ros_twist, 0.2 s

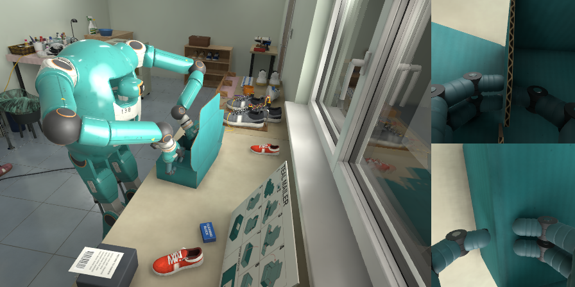R 413 -114 851, 0 47 -88, 3 88 47, 21, tips 0 -21 130, 12 17 128, -12 17 128. L 449 144 784, 63 -1 -78, -1 -100 0, 0, tips 0 10 128, 12 -5 129, -12 -5 131. Base. Camera 801 -932 1476, -23 84 -49, 95 30 6

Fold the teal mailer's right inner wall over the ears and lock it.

right_twist: {linear: {x: -0.030, y: -0.001, z: -0.026}, angular: {x: -0.61, y: 0.30, z: 0.04}}
right_gripper: {position: 0.026}
right_thumb: {thumb_x: 0.000, thumb_y: 0.000, thumb_z: 0.000}
right_index: {index_x: 0.000, index_y: 0.005, index_z: 0.005}
right_middle: {middle_x: 0.000, middle_y: 0.005, middle_z: 0.006}
left_twist: {linear: {x: 0.000, y: 0.000, z: 0.000}, angular: {x: 0.00, y: 0.00, z: 0.00}}
left_gripper: {position: 0.000}
left_thumb: {thumb_x: 0.000, thumb_y: 0.000, thumb_z: 0.000}
left_index: {index_x: 0.000, index_y: 0.000, index_z: 0.000}
left_middle: {middle_x: 0.000, middle_y: 0.000, middle_z: 0.000}
cmd_vel: {linear: {x: 0.000, y: 0.000}, angular: {z: 0.00}}
